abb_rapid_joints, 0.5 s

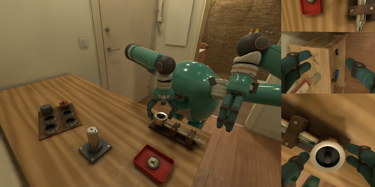R joints 153 30 -90 80 121 -86 128, 458 106 68, 0 2 -100, 68 -73 -1, 64, tips 0 -41 145, 12 40 146, -12 40 146. L joints 143 104 -66 121 -78 106 -126, 451 344 176, 42 12 -90, -90 -6 -43, 59, tips 0 38 146, 12 -38 146, -12 -38 147. Torso joints 281. Base. Camera 851 390 430, -60 -65 -46, -74 67 2
T_ROB_R: MoveAbsJ [153.3,29.9,-89.9,80.5,121.4,-86.0,127.6], vmax, fine, tool0;
T_ROB_R: g_MoveTo 63.9;
T_ROB_R: Set_thumb [0.0,-41.2,145.1];
T_ROB_R: Set_index [11.5,39.8,146.4];
T_ROB_R: Set_middle [-11.5,39.7,146.2];
T_ROB_L: MoveAbsJ [143.4,104.3,-65.5,120.8,-78.0,105.5,-126.4], vmax, fine, tool0;
T_ROB_L: g_MoveTo 59.3;
T_ROB_L: Set_thumb [0.0,38.5,145.7];
T_ROB_L: Set_index [11.5,-38.0,146.4];
T_ROB_L: Set_middle [-11.5,-37.8,146.5];
Set_torso [281.1];
Set_base [0.0,0.0,0.0];

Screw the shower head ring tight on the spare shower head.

T_ROB_R: MoveAbsJ [147.3,29.6,-80.9,80.3,114.5,-92.1,68.1], vmax, fine, tool0;
T_ROB_R: g_MoveTo 64.3;
T_ROB_R: Set_thumb [0.0,-41.3,145.0];
T_ROB_R: Set_index [11.5,40.1,146.4];
T_ROB_R: Set_middle [-11.5,40.1,146.3];
T_ROB_L: g_MoveTo 59.5;
T_ROB_L: Set_thumb [0.0,38.1,145.7];
T_ROB_L: Set_index [11.5,-38.3,146.5];
T_ROB_L: Set_middle [-11.5,-38.2,146.6];
Set_base [-0.1,0.0,0.0];
